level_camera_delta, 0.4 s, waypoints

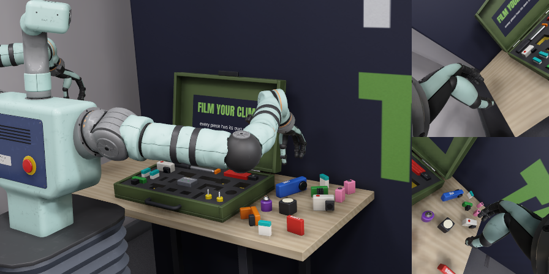R 202 592 1727, 0 100 0, 67 0 74, 53, tips 13 7 105, 18 72 105, 3 72 105. L -465 469 2095, 0 100 0, -59 0 -81, 44, tips 13 -11 105, 18 -68 106, 3 -68 106. Base. Camera 780, -2 29 96, 100 6 0

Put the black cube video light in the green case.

R491629544500502500500t500500500i500500500m500500500 L500500500500500500501t500500500i500500500m500500500 B500500500
